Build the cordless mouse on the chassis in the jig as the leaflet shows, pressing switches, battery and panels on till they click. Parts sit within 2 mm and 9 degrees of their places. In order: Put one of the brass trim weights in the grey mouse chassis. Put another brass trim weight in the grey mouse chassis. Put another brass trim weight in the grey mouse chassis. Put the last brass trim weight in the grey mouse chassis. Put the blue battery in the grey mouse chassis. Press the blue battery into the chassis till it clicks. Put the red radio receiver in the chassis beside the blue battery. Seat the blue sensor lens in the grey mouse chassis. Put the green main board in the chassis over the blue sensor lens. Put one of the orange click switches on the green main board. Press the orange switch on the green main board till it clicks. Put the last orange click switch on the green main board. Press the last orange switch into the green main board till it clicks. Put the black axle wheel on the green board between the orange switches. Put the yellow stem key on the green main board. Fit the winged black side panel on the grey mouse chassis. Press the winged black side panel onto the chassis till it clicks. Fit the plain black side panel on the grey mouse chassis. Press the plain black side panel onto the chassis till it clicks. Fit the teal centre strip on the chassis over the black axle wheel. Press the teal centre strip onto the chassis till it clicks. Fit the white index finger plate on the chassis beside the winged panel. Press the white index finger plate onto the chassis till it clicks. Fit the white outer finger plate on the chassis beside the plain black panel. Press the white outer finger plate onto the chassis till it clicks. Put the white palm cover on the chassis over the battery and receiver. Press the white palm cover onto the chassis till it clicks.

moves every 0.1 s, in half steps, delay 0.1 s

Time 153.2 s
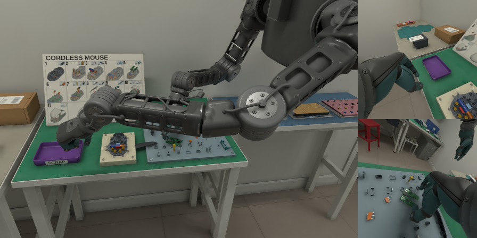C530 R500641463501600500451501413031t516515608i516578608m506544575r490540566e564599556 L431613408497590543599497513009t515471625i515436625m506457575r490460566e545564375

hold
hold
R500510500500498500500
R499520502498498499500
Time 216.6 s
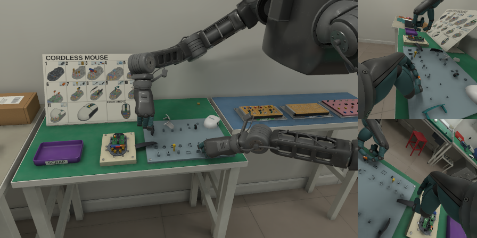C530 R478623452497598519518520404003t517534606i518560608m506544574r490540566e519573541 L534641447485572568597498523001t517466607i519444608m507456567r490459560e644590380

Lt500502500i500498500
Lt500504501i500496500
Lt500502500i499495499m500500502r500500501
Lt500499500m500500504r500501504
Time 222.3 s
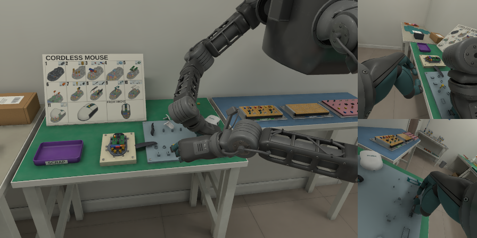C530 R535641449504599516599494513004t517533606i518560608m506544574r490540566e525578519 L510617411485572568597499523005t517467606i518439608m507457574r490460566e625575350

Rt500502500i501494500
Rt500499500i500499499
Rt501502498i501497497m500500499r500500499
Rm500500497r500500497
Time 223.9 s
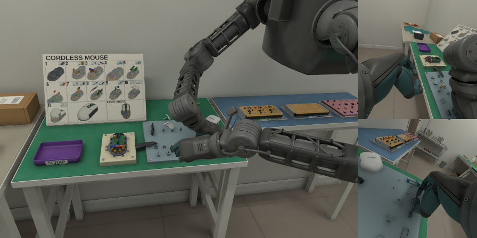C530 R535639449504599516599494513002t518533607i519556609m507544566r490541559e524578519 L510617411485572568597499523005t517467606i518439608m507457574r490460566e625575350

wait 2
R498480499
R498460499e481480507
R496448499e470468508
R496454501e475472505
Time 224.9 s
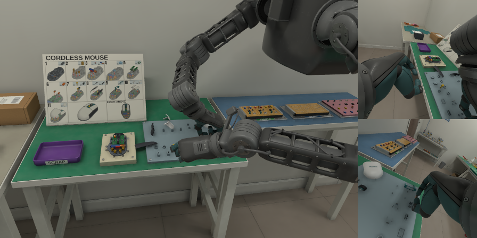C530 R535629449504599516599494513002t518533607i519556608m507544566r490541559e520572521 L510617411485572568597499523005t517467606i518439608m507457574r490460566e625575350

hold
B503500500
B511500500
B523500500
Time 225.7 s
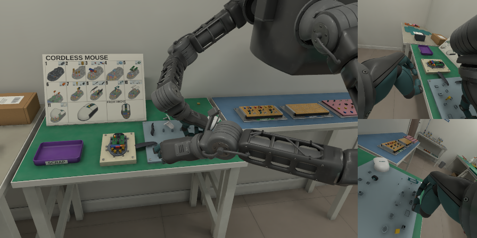C530 R519629447504599516599494513002t518533607i519556608m507544566r490541559e507572518 L495617408485572568597499523005t517467606i518439608m507457574r490460566e613575348

B568499501
B571499501
B570500501
B567500501
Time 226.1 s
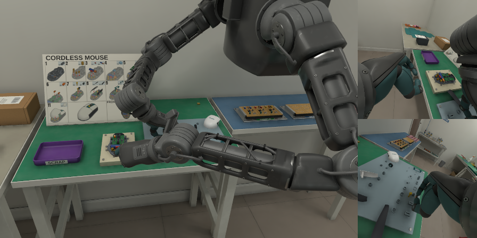C530 R496629442504599516599494513002t518533607i519556608m507544566r490541559e480572513 L471617404485572568597499523005t517467606i518439608m507457574r490460566e587575343

B561499501
B554499501
B545499500
B534500500
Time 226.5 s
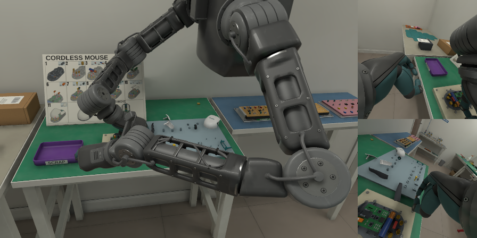C530 R468629436504599516599494514002t518533607i519556608m507544566r490541559e455572508 L444617398485572568597499524005t517467606i518439608m507457574r490460566e562575338

B522500500
hold
hold
hold
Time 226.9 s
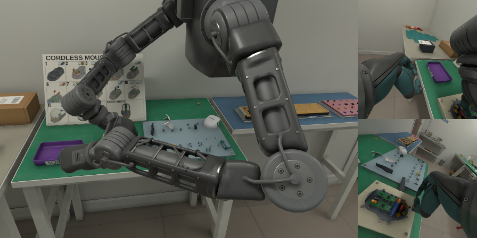C530 R460629435504599516599494514002t518533607i519556608m507544566r490541559e445572506 L436616396485572568597499524005t517467606i518439608m507457574r490460566e552575336

hold
hold
hold
hold
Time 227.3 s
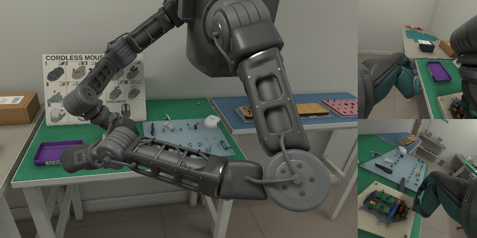C530 R461629435504599516599494514002t518533607i519556608m507544566r490541559e446572506 L437617396485572568597499524005t517467606i518439608m507457574r490460566e552575336

hold
hold
R499500502498484499500e488480490 L497500503502512507500
R498500506496466499500 L493502508504524514500
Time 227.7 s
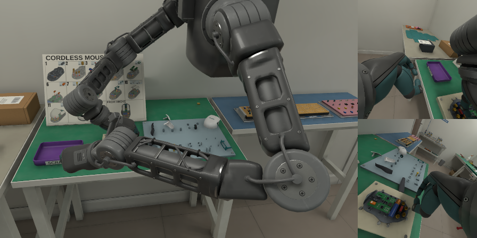C530 R461629435504599516599494514002t518533607i519556608m507544566r490541559e445572506 L437617397485572568597499523005t517467606i518439608m507457574r490460566e552575336

R494496511496452499500e481464475 L483506514505534518500
R494498519496448499500e478458478 L476508522506536521500
R490496530498442499500e476454484 L466510535509538526500
R488498538498438499500e476452488 L457512549510540528500
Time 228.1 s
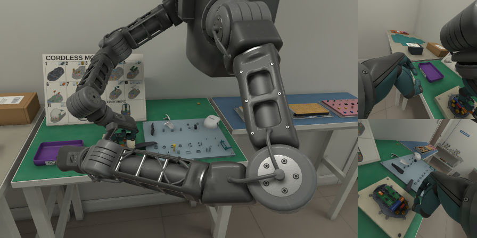C530 R460629438500599514589494546002t518533607i519556608m507544566r490541559e442566502 L433618400492568573599511501005t517467606i518439608m507457574r490460566e543569330

R488498544498436499500t499503497i500496499e478458495 L449516561511542531500
R484500550498436499500e477452501 L443516568513542531500
R484504551500436500500e479454502 L440516571515540532500
R482508549502436501500e482458505 L440516571514538534500
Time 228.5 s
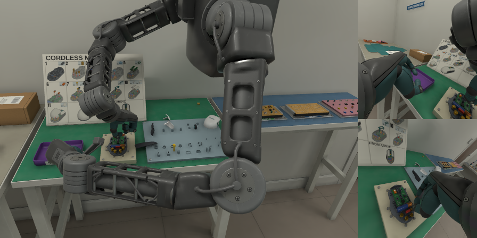C530 R457629447495599511560494580001t517534606i518557610m507544566r490541559e437556501 L423621412500560580591532475005t517467606i518439608m507457574r490460566e532585344

R485512546502436501500 L452516560514532530500
R487516542502436501500 L463512545511524525500
R490524537503436503500 L479508525506514514500
R493530527503438503500
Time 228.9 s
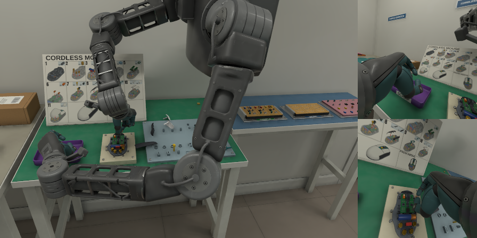C530 R454631455491599509524493597001t517535605i518557610m507544566r490541559e434550503 L414623423506554584578550463005t517467606i518439608m507457574r490460566e515594361

R496530518503446503500
R498526508504458501500t500501499i501494496
R499518504504474501500
hold
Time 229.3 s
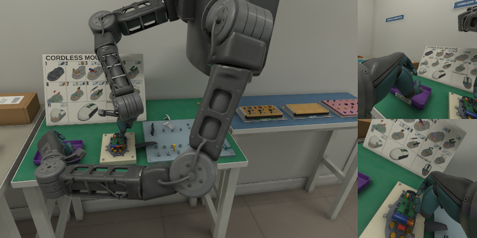C530 R453637459486599507484491598001t517534606i518557610m507544566r490541559e434548501 L414624424507553584576552461005t517467606i518439608m507457574r490460566e513594363

hold
hold
R503502499501506504500
R503504499504510508500
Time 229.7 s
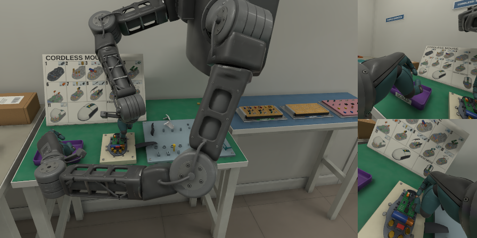C530 R453637459486599507482490598001t517534606i518557610m507544566r490541559e434549500 L413624424507553584576552461005t517467606i518439608m507457574r490460566e513594363

R503504499502508507500 L500500500
R500504500501504503500
hold
R499504502
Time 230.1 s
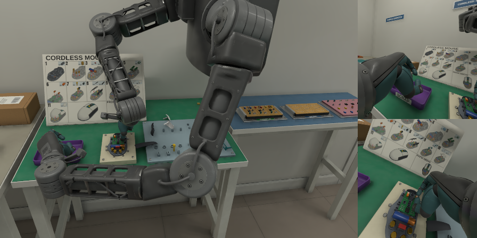C530 R453638459483598509487488598001t517534606i518557610m507544566r490541559e435550499 L413624424507553584576552461005t517467606i518439608m507457574r490460566e513594363

hold
hold
hold
hold
hold
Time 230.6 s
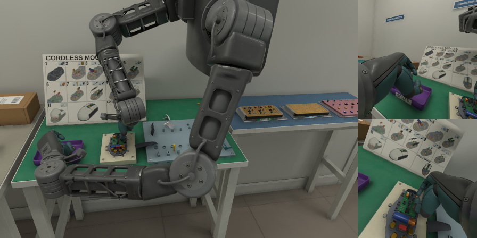C530 R453639459483598509487488598001t518534606i518557609m507544566r490541559e435550499 L413624424507553584576552461005t517467606i518439608m507457574r490460566e513594363

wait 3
R501502498
hold
Rt499501500i501494496
R500502500
hold
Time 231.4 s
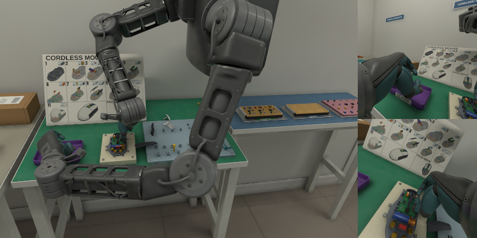C530 R453639459483598510487488598001t518534606i518557609m507544566r490541559e435550499 L413624424507553584576552461005t517467606i518439608m507457574r490460566e513594363

hold
hold
hold
R500502500
hold
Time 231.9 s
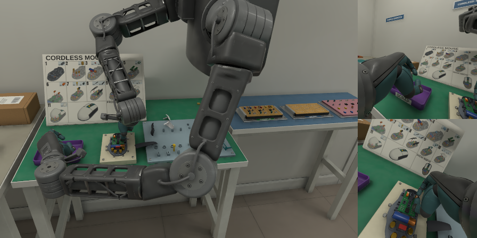C530 R453639459483598509487488598002t517533607i518556608m507544566r490541559e435550499 L413624424507553584576552461005t517467606i518439608m507457574r490460566e513594363

hold
hold
R500498500
R500494500
R500494500500508500500
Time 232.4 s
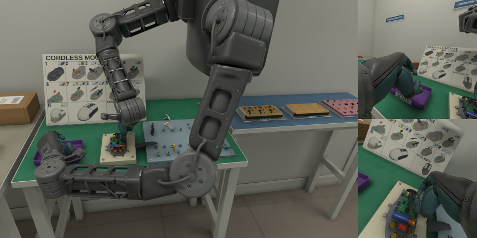C530 R453639459483598509487488598002t517533607i518556608m507544566r490541559e435550499 L413624424507553584576552461005t517467606i518439608m507457574r490460566e513594363

R499496497499512497500
R501500498499510497500
R500502500
R500504500
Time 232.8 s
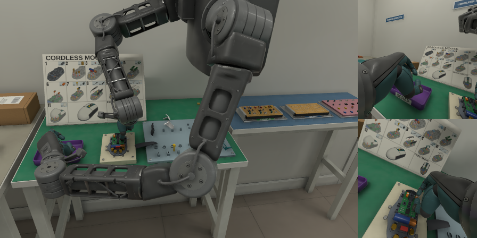C530 R453638459484598510493489599002t517533607i519556608m507544566r490541559e435551500 L413624424507553584576552461005t517467606i518439608m507457574r490460566e513594363

R498504499t501503498i501496498
hold
hold
hold
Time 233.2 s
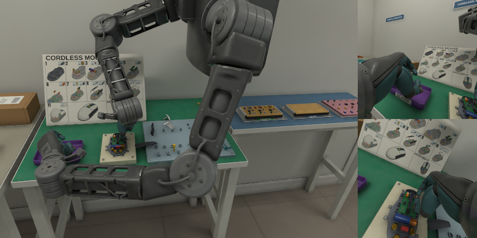C530 R453639459484598510493489599002t517533607i519556609m507544566r490541559e435551500 L413624424507553584576552461005t517467606i518439608m507457574r490460566e513594363

hold
hold
R500502500
hold
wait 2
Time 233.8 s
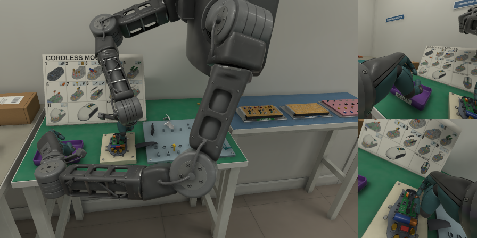C530 R453639459484598510493489599002t518533607i519556609m507544566r490541559e435551500 L413624424507553584576552461005t517467606i518439608m507457574r490460566e513594363

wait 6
R500502500
hold
hold
hold
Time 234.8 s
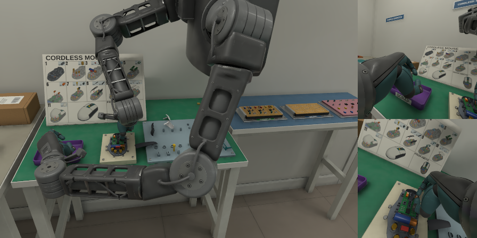C530 R453639459484598510493489599002t518533607i519556609m507544566r490541559e435551500 L413624424507553584576552461005t517467606i518439608m507457574r490460566e513594363

R499498497
R498494499500502500500
R500494500498506499500
R500496500497508501500
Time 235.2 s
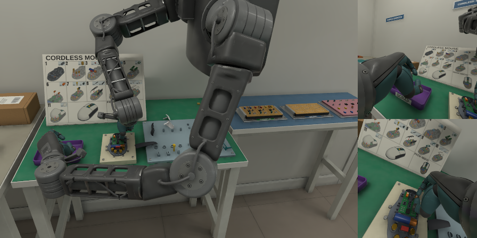C530 R453638459484598510493489599002t518533607i519556609m507544566r490541559e435551500 L413624424507553584576552461005t517467606i518439608m507457574r490460566e513595363

R500500500497506501500
R500502500
R500504500
hold
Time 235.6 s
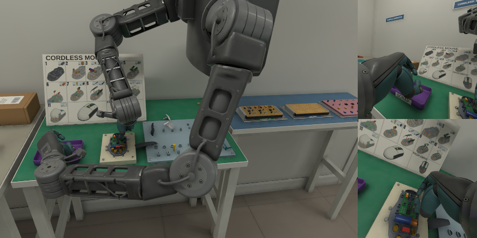C530 R453638459484598509497490600002t518533607i519556609m507544566r490541559e435551501 L413624424507553584576552461005t517467606i518439608m507457574r490460566e513594363

hold
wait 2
R500502500
hold
hold
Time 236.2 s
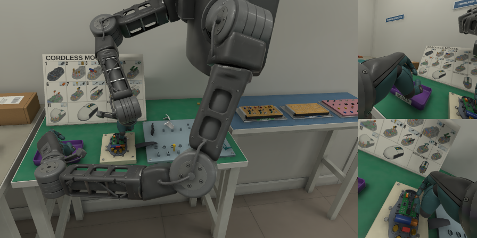C530 R453638459484598509497490600002t518533607i519556609m507544566r490541559e435551501 L413624424507553584576552461005t517467606i518439608m507457574r490460566e513594363

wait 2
R500498500
R500496500500502500500
R498496499500504500500
R498498499502506501500
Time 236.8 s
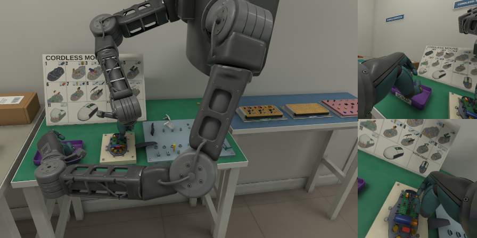C530 R453638459484598509498491600002t518533607i519556609m507544566r490541559e435551501 L413624424507553584576552461005t517467606i518439608m507457574r490460566e513595363

R500500500
R503502499
R500504500
R500504500
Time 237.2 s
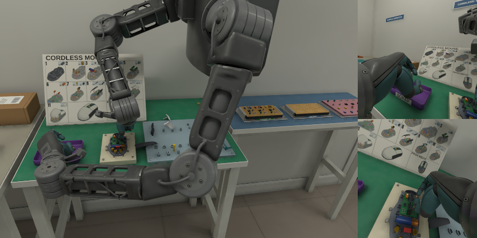C530 R453638459484598510500490599002t518533607i519556609m507544566r490541559e435552501 L413624424507553584576552461005t517467606i518439608m507457574r490460566e513594363

hold
hold
hold
hold
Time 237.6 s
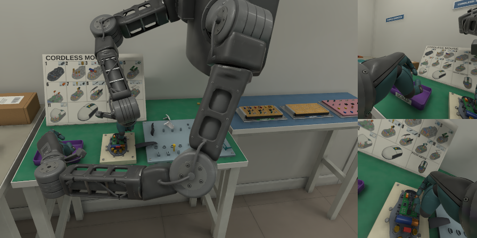C530 R453638459484598510500490599001t518534607i519556609m507544566r490541559e435552500 L413624424507553584576552461005t517467606i518439608m507457574r490460566e513594363

hold
hold
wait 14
R500500500
R500498500
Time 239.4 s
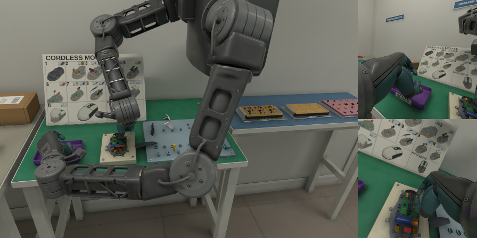C530 R453638459484598510500490599001t518534607i519556609m507544566r490541559e435552500 L413624424507553584576552461005t517467606i518439608m507457574r490460566e513594363

R500498500501500498500
R500498500501500496500
hold
R499502502
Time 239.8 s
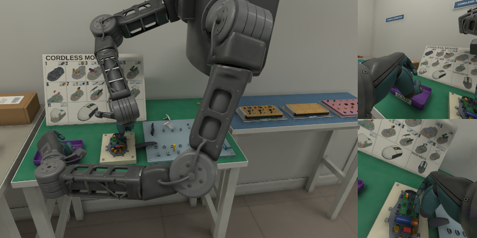C530 R453638459486598511500489599002t518533607i519556609m507544566r490541559e435552501 L413624424507553584576552461005t517467606i518439608m507457574r490460566e513595363

R499504502
R500504500
hold
hold
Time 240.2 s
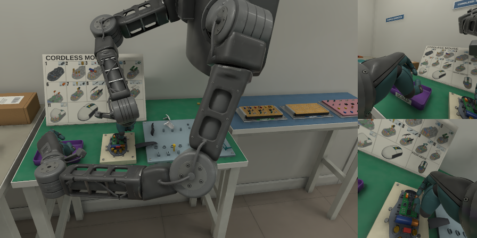C530 R453638459486598511500489599002t518533607i519556608m507544566r490541559e435552501 L413624424507553584576552461005t517467606i518439608m507457574r490460566e513594363

R498502499
hold
hold
hold
R500502500
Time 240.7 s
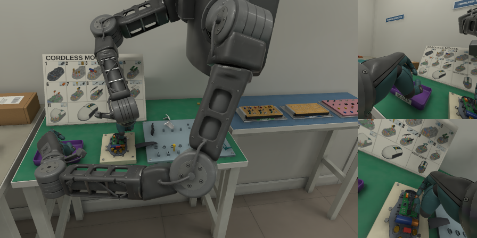C530 R453638459486598511500489599002t518534607i519556608m507544566r490541559e435552501 L413624424507553584576552461005t517467606i518439608m507457574r490460566e513594363

hold
hold
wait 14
R500500500
R500498500t500503498i500496499
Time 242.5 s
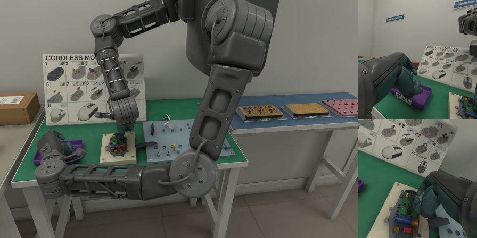C530 R453638459486598511500489599002t518533607i519556608m507544566r490541559e435552501 L413624424507553584576552461005t517467606i518439608m507457574r490460566e513594363

R498496499
R498498499500498500500
hold
R500502500
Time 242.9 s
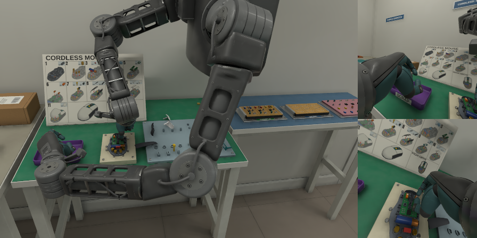C530 R453638459486598511500489599001t518534607i518556609m507544566r490541559e435551501 L413624424507553584576552461005t517467606i518439608m507457574r490460566e513594363

R500504500
hold
hold
hold
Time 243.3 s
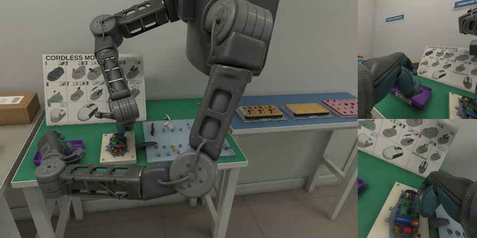C530 R453638459486598511499489599001t518534606i518557609m507544566r490541559e435552501 L413624424507553584576552461005t517467606i518439608m507457574r490460566e513594363

hold
hold
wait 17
R500500500i501495497
R500498500
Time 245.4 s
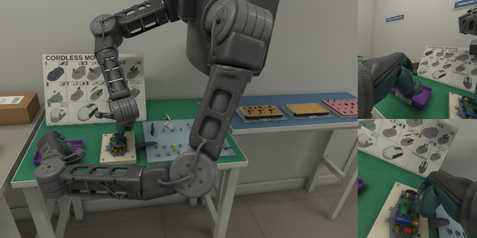C530 R453638459486598511499489599001t518534606i518557609m507544566r490541559e435552501 L413624424507553584576552461005t517467606i518439608m507457574r490460566e513594363

R500498500503504499500
R500498500505506497500
R500500500
R500502500
